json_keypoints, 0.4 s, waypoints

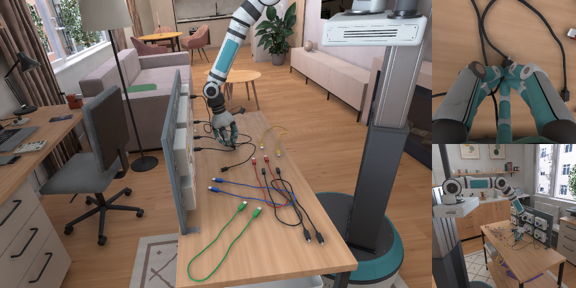R 501 303 839, -24 -3 -97, 19 98 -7, 10, tips 0 -13 146, 11 -4 145, 7 10 145, -7 12 146, -12 -6 146. Base. Camera 21 1221 1410, 45 -75 -48, -88 -47 -9
{"arm": {"points": [529.3, 306.1, 955.8, 497.9, 288.2, 840.4, 503.5, 317.3, 838.2], "thumb": [0.0, -13.0, 145.6], "index": [11.4, -3.9, 145.3], "middle": [7.2, 9.7, 145.2], "ring": [-6.6, 11.7, 146.2], "little": [-12.5, -5.9, 146.3]}, "base": [0.0, 0.0, 0.000]}

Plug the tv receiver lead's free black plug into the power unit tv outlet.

{"arm": {"points": [529.4, 306.2, 978.3, 498.9, 293.1, 862.6, 502.6, 312.7, 861.1], "thumb": [0.0, -11.5, 145.0], "index": [9.8, -3.2, 144.3], "middle": [6.2, 8.4, 144.5], "ring": [-5.6, 7.7, 144.5], "little": [-8.9, -3.3, 144.4]}}
